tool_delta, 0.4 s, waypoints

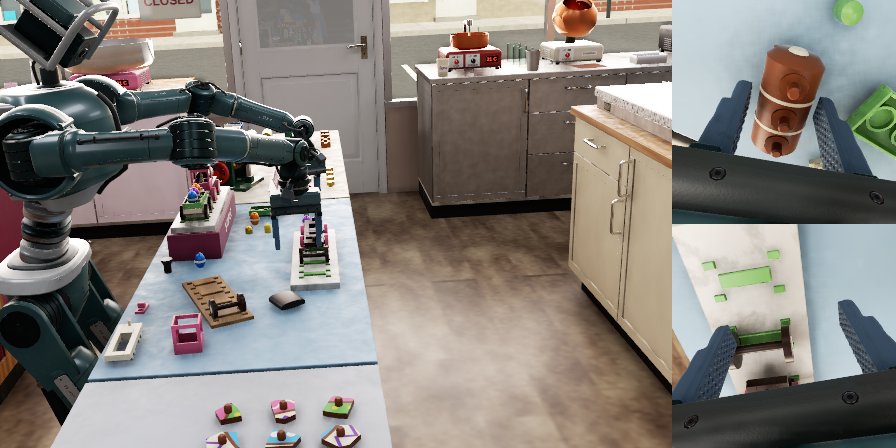R -116 581 1598, 0 100 0, -99 0 -10, 82. L -117 630 2105, -1 100 0, -93 0 -37, 50. Base. Camera 1508, -2 32 95, 100 5 0

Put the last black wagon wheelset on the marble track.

R500500500500500500501 L500500505500500502492 B499500500
